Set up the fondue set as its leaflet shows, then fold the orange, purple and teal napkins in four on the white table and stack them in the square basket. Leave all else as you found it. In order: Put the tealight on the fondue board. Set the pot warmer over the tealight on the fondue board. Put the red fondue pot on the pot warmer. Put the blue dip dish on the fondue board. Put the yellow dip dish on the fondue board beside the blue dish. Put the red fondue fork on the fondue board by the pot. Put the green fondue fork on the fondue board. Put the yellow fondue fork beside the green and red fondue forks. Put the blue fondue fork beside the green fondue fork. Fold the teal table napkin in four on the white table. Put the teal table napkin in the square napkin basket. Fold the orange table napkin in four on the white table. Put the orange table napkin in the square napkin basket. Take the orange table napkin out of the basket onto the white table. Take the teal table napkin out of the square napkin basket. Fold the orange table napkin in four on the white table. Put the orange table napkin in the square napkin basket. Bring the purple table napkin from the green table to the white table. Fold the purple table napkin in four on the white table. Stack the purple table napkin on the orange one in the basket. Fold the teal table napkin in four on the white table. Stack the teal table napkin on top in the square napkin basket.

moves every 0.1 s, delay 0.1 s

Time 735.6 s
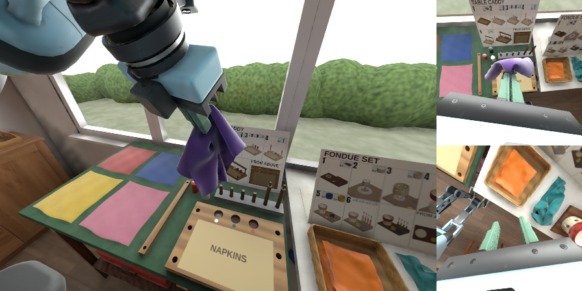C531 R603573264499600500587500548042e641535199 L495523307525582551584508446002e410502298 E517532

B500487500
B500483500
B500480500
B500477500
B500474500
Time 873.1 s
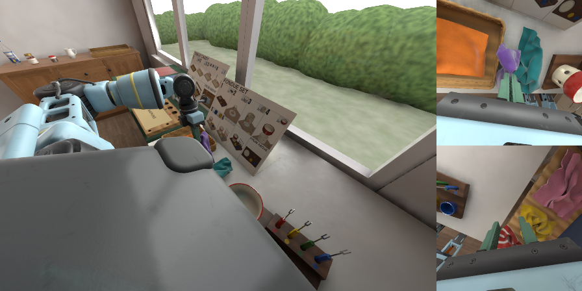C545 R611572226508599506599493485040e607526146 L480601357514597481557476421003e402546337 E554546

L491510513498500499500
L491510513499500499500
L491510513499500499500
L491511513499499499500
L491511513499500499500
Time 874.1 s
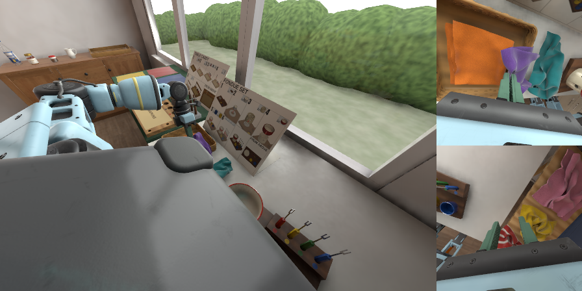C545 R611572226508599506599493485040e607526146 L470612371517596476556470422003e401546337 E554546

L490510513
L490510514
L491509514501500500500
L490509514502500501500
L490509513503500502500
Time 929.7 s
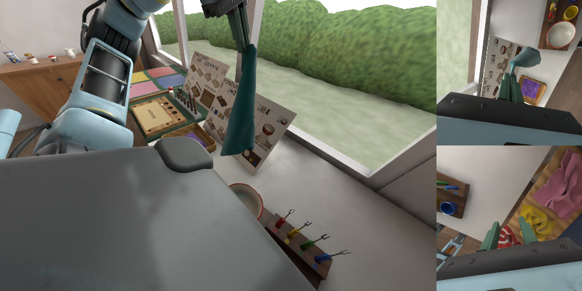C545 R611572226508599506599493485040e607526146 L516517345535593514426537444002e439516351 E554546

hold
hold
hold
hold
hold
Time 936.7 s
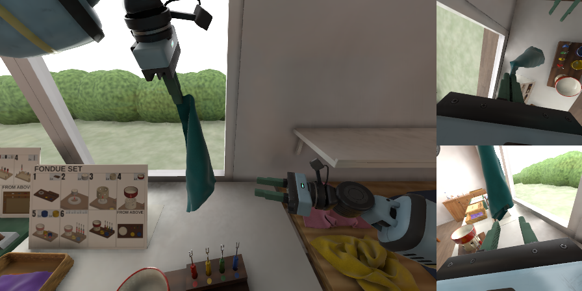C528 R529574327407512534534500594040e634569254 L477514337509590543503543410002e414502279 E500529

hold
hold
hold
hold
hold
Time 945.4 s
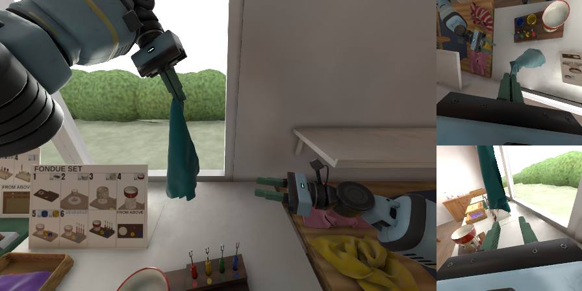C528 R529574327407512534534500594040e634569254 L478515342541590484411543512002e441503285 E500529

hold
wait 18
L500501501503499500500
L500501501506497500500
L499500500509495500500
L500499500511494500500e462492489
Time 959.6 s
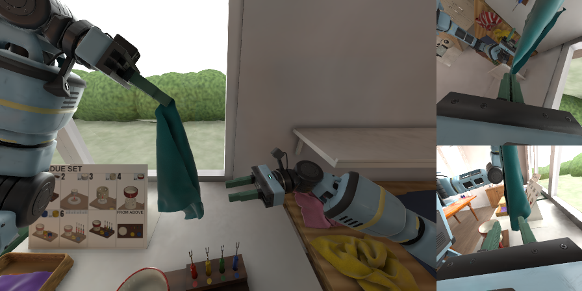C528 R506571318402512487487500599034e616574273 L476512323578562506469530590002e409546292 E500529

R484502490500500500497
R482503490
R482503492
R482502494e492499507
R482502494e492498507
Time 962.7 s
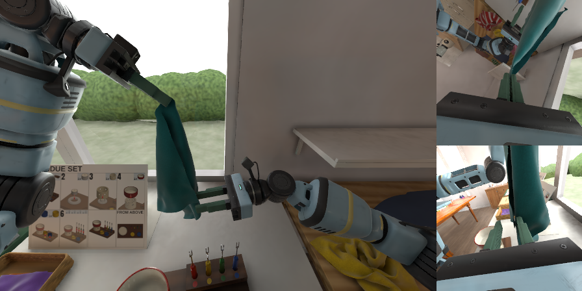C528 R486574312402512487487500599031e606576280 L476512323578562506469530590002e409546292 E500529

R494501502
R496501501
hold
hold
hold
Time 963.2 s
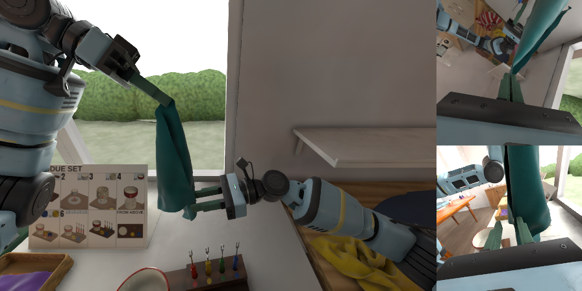C528 R483574313402512487487500599031e603576281 L476512323578562506469530590002e409546292 E500529

hold
hold
hold
hold
hold
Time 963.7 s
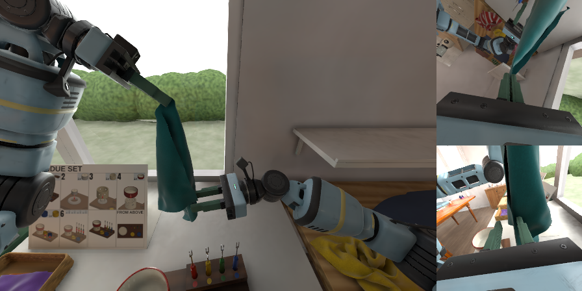C528 R483574313402512487487500599031e603576281 L476512323578562506469530590002e409546292 E500529

hold
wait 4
R500500501500500500493
R500500502500500500487
R500500503
R500500503500500500495
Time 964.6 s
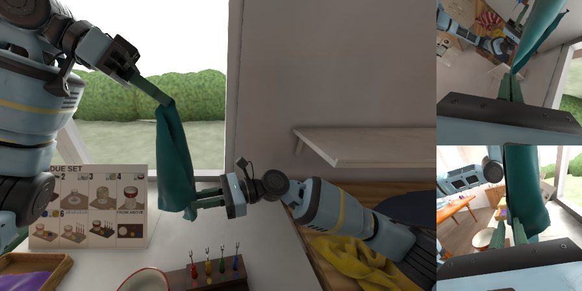C528 R483574314402512487487500599018e603576281 L476512323578562506469530590002e409546292 E500529

R499500503
R499500502500500500487
R499500502
R500500502
Re500496502
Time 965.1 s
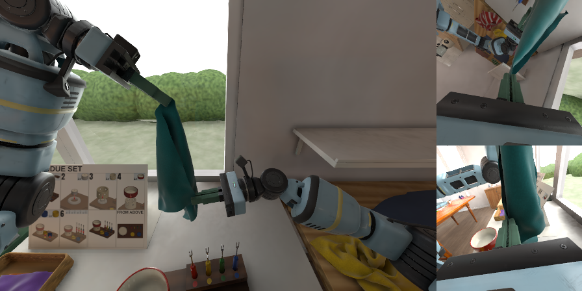C528 R483574315402512487487500599002e602577282 L476512323578562506469530590002e409546292 E500529

hold
hold
hold
hold
hold
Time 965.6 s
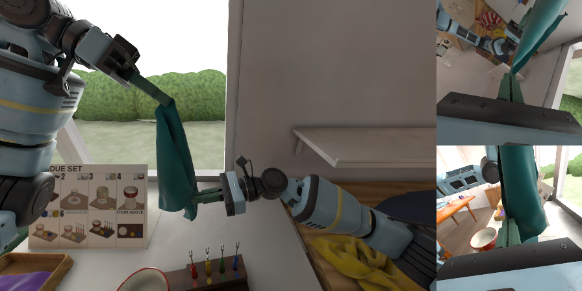C528 R483574315402512487487500599002e603576282 L476512323578562506469530590002e409546292 E500529

hold
hold
hold
hold
hold
hold
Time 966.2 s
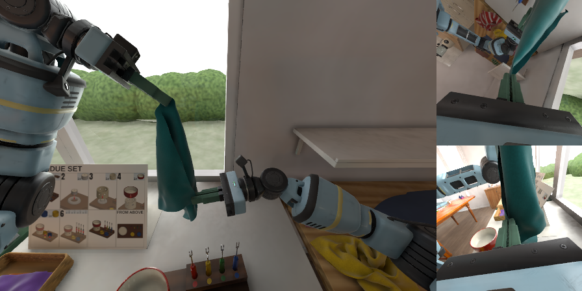C528 R483574315402512487487500599002e603576282 L476512323578562506469530590002e409546292 E500529

hold
R501499502501500498500 L500500501500497500500e492497497
R502498504501500496500 L500500503500492500500e485495494
R502497506501501495500 L499500504500488500500
R503497507501502494500 L499501505500486500500
R505497508502502493500 L500502506500485500500
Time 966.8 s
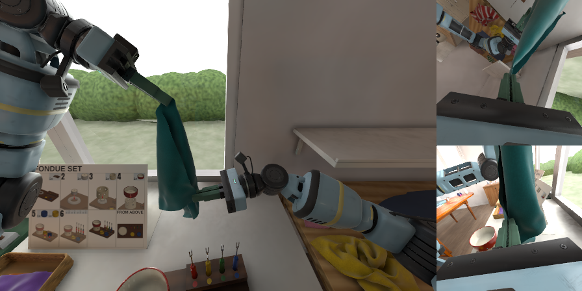C528 R484573317402517488488499599002e603572283 L475512324577563514460530586002e405545290 E500529

R506496509502502493500 L500502507500484500500
R506496509502502493500 L500502508500484500500
R507496508502501493500 L500502508500484500500
R508496508502501493500 L500502508500484500500
R508496508502502493500 L500502508500484500500
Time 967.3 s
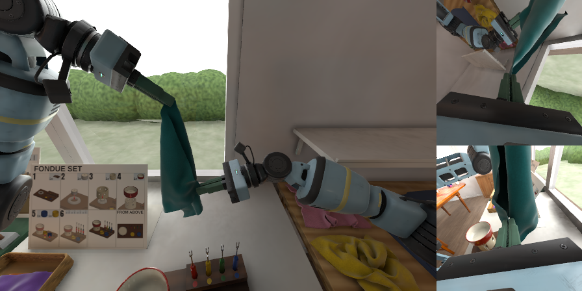C528 R487571321405529492491497600002e604563285 L475513328570563535437531571002e402545289 E500529

R508496509502502493500 L500502508500484500500
R508496508502502493500 L500503508500484500500
R509497508502502492500 L499503508498485500500
R510497508502502492500e501479501 L500503507496486500500
R511496509502502491500 L500503508494486500500
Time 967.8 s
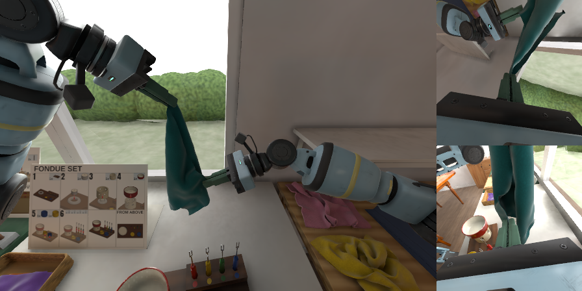C528 R491570325409542496493495600002e605554286 L475515332557563553419531549002e401543288 E500529

R512496509502503490500 L501505509493486500500
R513497509503503490500 L501506509492486500500
R514496510503502490500 L502505509492486500500
R515496510502502490500 L502505509492487500500e506487501
R515496510502502491500 L502505510493487499500e503483499
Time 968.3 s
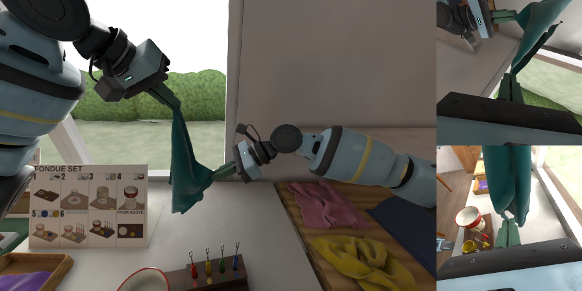C528 R498568331418557502496491600002e606544286 L476517337543570557410537522002e406538290 E500529

R516496509503503490500 L501506510493486499500e503486499
R516497510503503490500 L502506510492486500500e507486500
R516496510503502490500 L502507510492486500500e508485500
R516496510503502490500 L502507510493487499500e509488501
R516497510502503490500 L502508509493487498500e510492502
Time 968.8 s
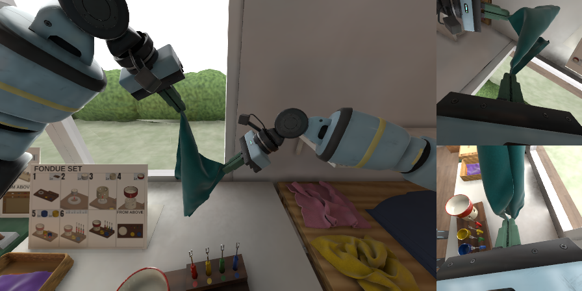C528 R506566336430571508499487599002e606535285 L477520342529578555408539493002e409530290 E500529

R515497510502503490500 L502507509493487498500e509491501
R515496510503502490500 L502508509494486497500e506492500
R516496510503502490500 L502510509494486495500e504495500
R516496510503503490500 L502511509494486494500e506500502
R516496511503503490500 L502511509495487495500
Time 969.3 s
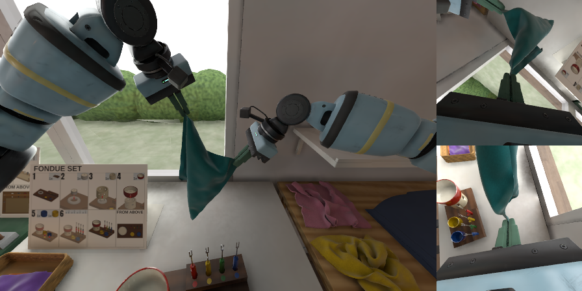C528 R515564341444582515500482598002e604528284 L478525347520584551416541466002e413526290 E500529

R517497511502502490500 L503514509495486495500
R517495511503502490500 L503513508495486495500
R517496511503503490500 L503513508494487495500
R517496511503503490500e493486499 L503513509494486495500
R517497511502503489500 L502514509495486495500
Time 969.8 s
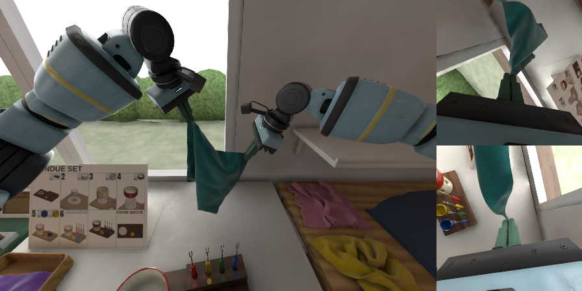C528 R524562347461590521501477597002e602523284 L479532352516587547432544442002e417528292 E500529

R517496511503503489500 L503516509495487495500
R517496512503502490500 L503515509495486495500
R518497512503502490500 L503515509495486495500
R517497513503502491500 L503515509495486495500
R516497513502502492500 L503516510496486495500
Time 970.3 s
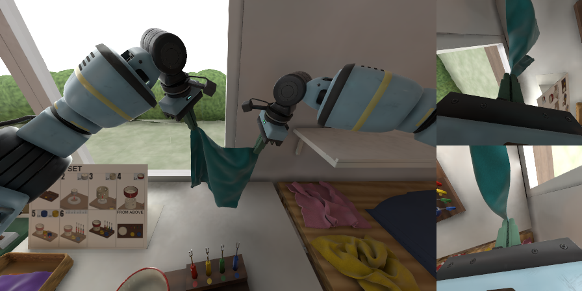C528 R533560353480594527500473596002e598517284 L481539357513590542453543423002e422531294 E500529

R516498513502502492500 L503515510496485495500
R516498513502502492500 L503515510496485496500
R517497514502502492500 L503517510496486496500
R516497515503502492500e491494501 L504518510497486496500
R516498515503503492500 L503518510497485495500
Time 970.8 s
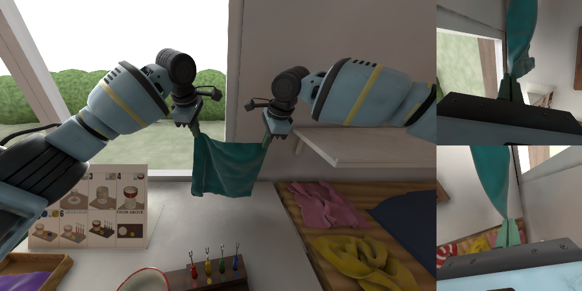C528 R542559361495595531499469595002e594516285 L482548362510592538480539410002e428535295 E500529

R515497514502502492500 L503516509497486496500
R512499511502501494500 L503513507497489497500
R508499508501501496500 L502509505498493498500
R504500504 L501504503
L500501501500499499500
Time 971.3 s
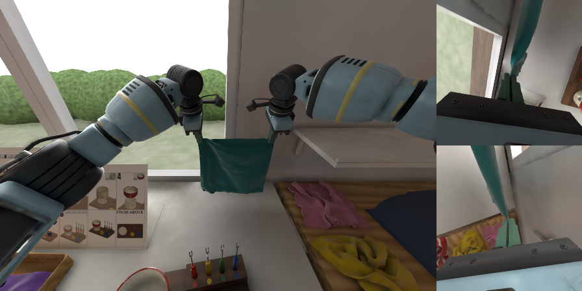C528 R549558367507594534498466594002e590514286 L484556367509593535502534406002e432538296 E500529

R500500500501500500500
hold
hold
hold
hold
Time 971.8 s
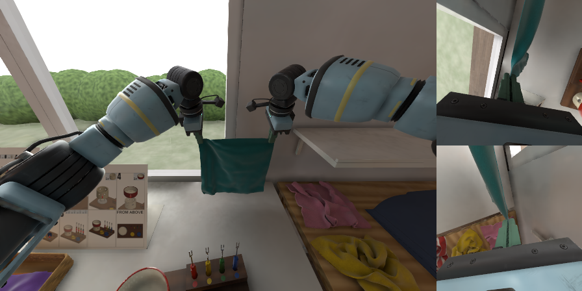C528 R549558368508594535498465594002e590514286 L484556367509593535504535406002e432538296 E500529

hold
hold
hold
hold
hold
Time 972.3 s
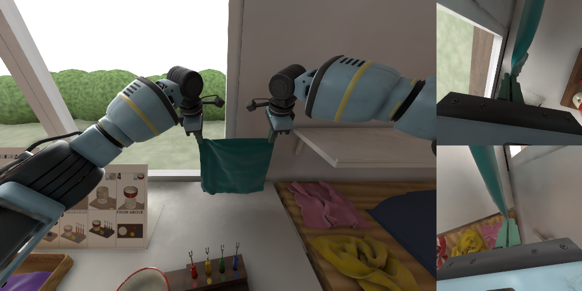C528 R549558368508594535498466594002e590514286 L484556367509593535503534406002e432538296 E500529

hold
hold
hold
hold
hold
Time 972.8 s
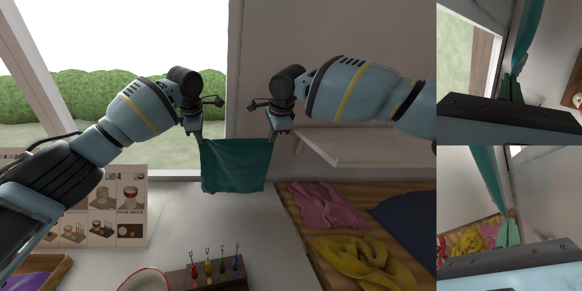C528 R549558368508594535498466594002e590514286 L484556367509593535504534406002e432538296 E500529

hold
hold
hold
hold
hold
hold
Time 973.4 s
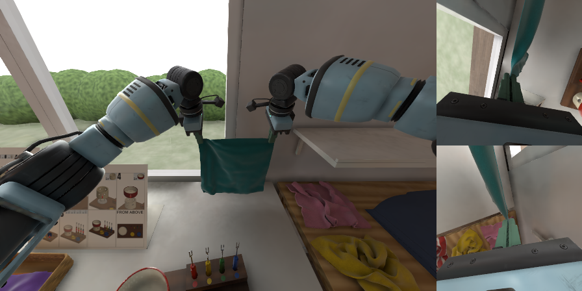C528 R549558368508594534498466594002e590514286 L484556367509593535503534406002e432538296 E500529

hold
R500506501 L500505501
R500512502 L500512502
R500518503 L500518503
R500520503 L500521503e495509500
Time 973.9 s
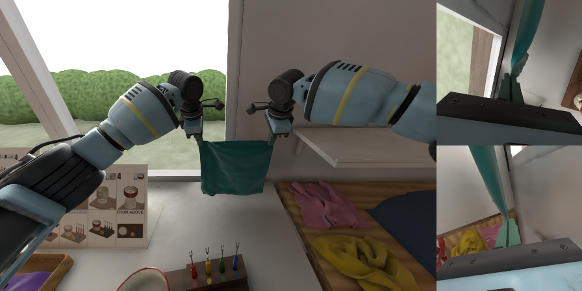C528 R549561368507594535498466594002e590516286 L484560368509593535504534406002e432539296 E500529

R501522502501500500500 L500522502
R500521500 L500522499
R500520493500500500500e506502499 L500519493
R500517487499500500500e509500497 L499516487499500500500
R500512482498500500500 L499513481498500500500
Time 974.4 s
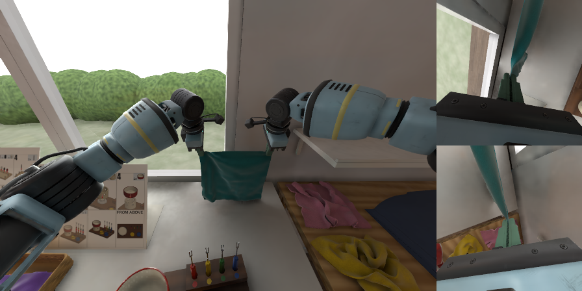C528 R549572367508593535498465594002e592519287 L484571366509593535504535406002e429546296 E500529

R500511479 L500510479498500500500
R501509479498500500500 L501509479498500500500
R500507479497500500500 L500507479497500500500
R500506478497500500500 L500506477497500500500
R500506477497500500500 L499506477497500500500
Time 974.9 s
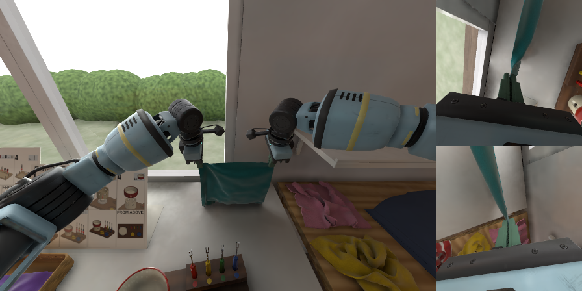C528 R549578356507595531498469595002e599520284 L484576355509595531503531405002e422552295 E500529

R500506478e508495494 L500507478497500500500
R500507478498501500500e508496494 L500507478497500500500
R500509479497501500500 L500509479497500500500
R500511479496500500500 L500510480497500500500
R500513480496500500500 L500512480497500500500
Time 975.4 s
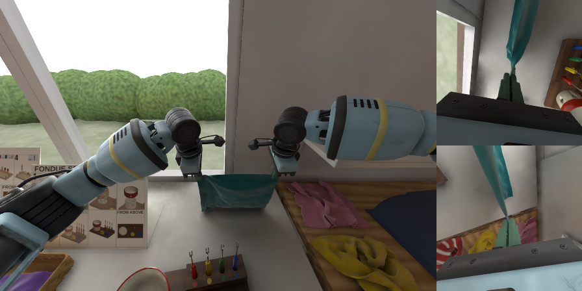C528 R549582344508596527499473596002e604519281 L484580344509596527503527404002e417556294 E500529

R500513481497500500500 L500513480496500500500
R500514482497500500500 L500514482496500500500e491501497
R500514482497500500500 L500514482497501500500e489496497
R500515482497500500500 L499514482497500500500e490501497
R500515483497500500500 L500515482497500500500e493507497
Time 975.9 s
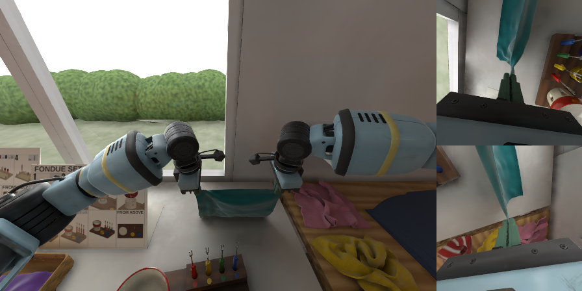C528 R549589334508597522499478598002e608521280 L484588334509597522503522402002e413559292 E500529

R500515483497500500500 L500516483497500500500
R500515483497500500500 L500515483497500500500
R500517483497500500500e503503499 L500516483497500500500
R500516485497500500500 L499515484497500500500
R500512488 L499513488
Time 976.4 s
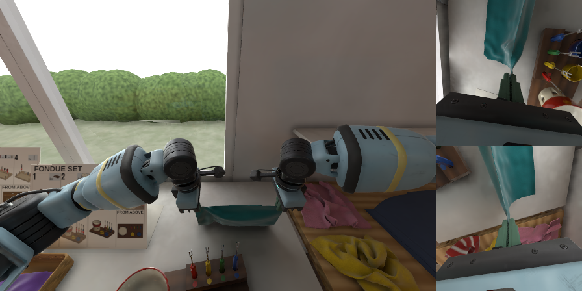C528 R549597325508598517499483599002e610524279 L484596324509598517503517401002e410563290 E500529

R500508492 L500508492498500500500
R500504497 L501504496
R500502499499500500500
hold
hold
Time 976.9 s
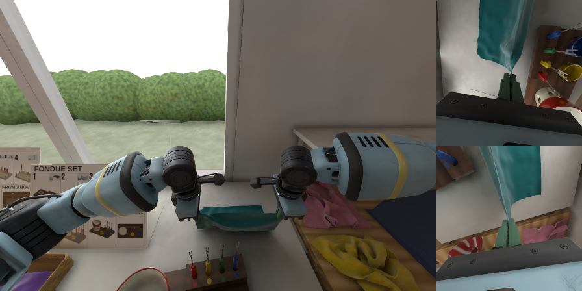C528 R549600322508599515499485599002e611525279 L484599321509599515503514401002e409566290 E500529

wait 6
R500505501 L500506501
R500511501499500500500 L499512501
R500517504498500500500 L499517503498500501500
R500519507498500501500 L499519506497501501500
R500518511497500501500 L500517511497501501500
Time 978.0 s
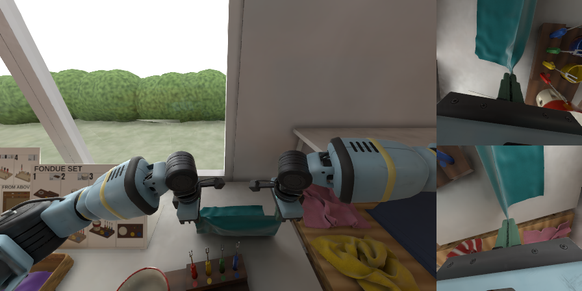C528 R549605323508599513499487599002e610527280 L484604322508599513503513401002e409568289 E500529

R499513515497500500500 L499513514497500500500
R498509518497500500500 L499510517497499500500
R499507520497501500500e486503509 L499508518497500500500
R499507520497501500500e486505509 L499507519497500500500
R499507520498500500500e488508508 L499507518497500500500
